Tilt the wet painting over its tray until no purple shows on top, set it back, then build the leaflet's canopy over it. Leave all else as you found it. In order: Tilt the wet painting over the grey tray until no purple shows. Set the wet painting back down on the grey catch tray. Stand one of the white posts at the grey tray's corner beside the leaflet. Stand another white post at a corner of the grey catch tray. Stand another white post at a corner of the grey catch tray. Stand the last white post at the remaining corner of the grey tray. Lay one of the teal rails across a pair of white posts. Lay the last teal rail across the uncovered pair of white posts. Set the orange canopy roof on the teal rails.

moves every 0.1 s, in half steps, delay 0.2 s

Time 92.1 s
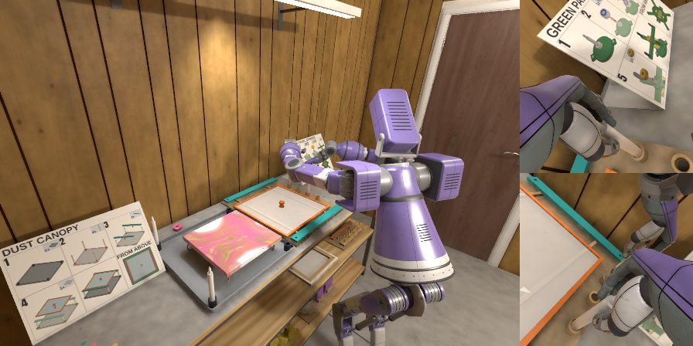C524 R579660606500600500418500557017t515529624i524562625m506560625r490540566e671618572 L552660633500600500492500400014t515469624i524440626m506440625r490460566e547620535

Rt500499500i500495500m500499500 Lt500498500i500502500m500501500
Ri500495500 Lt500493498i499503499m500501499r500500499
Ri500495500m500501499 Lt501489497i499505498m500502498r500500497
Rt500503500i500500499m500498500
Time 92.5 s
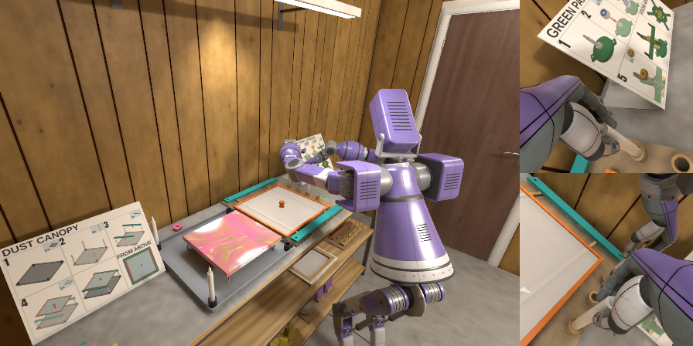C524 R579660606500600500418500557014t515529624i524557626m506558626r490540566e671618572 L552660633500600500492500400012t515469625i524442626m506442626r490460566e547620535

Rt500509498i499499499m500496499r500500499 Li499506498m500504498r500500497
Rt500508498r500500497 Lt501491498r500500497
Lm499505498
Rt500506498i500497499r500500497 Lr500500497
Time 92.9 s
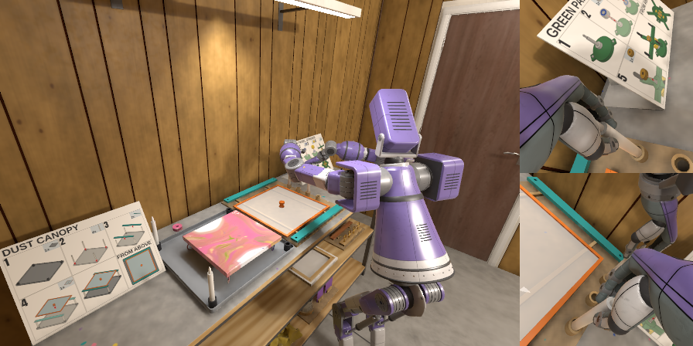C524 R579660606500600500418500557012t515530624i524557625m507558626r490540565e671618572 L552660633500600500492500400011t515468624i524442626m507442625r490460563e547620535

Rt500508498i500496499m499495498r500500497 Lt501490497i499506498r500499497
R500494500 L500494500
R500482500i499497499r500500497 L500482500t501489497r500499497
R499464498r500501497 L496464497i499507498r500499498
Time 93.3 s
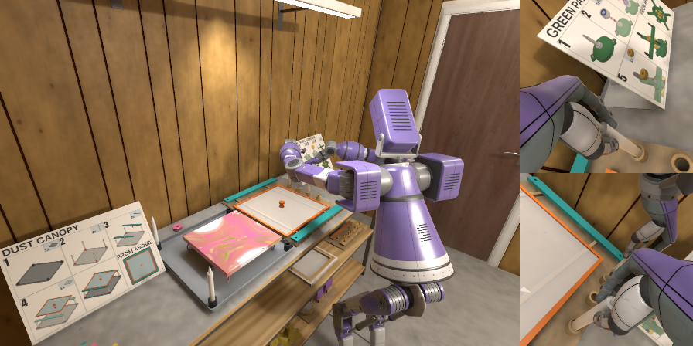C524 R579660606500600500418500557011t515531624i524556625m506557626r490540561e671618572 L552660633500600500492500400010t515468624i524442626m506443625r490459559e547620535

R495446494 L492446493e488466499
R490436489501502502500t500509498r500501498 L491436485501502502500r500499499e481466491
R490434487504504503500r500501498 L490430474504506503500t501489497r500499499
R500444496506506504500i499496499m500495497 L500440462506512504500
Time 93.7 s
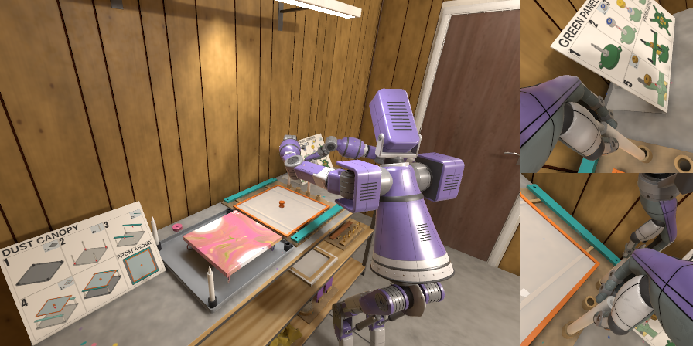C524 R578650605500600501418499557010t515531624i523556625m506557626r490541558e670612573 L551649631500600501492501400010t515467624i525442626m506443625r490458556e545615534

R518456509511510508500r500501499 L518450454511522506500t502488496i498507497
R537474527512514512500m500494497r500501499 L536468450515530508500i498508497
R551484538516516515500t500509497 L549474448519536511500
R555490541518516516500t500510497e568508503 L553478448520538510500
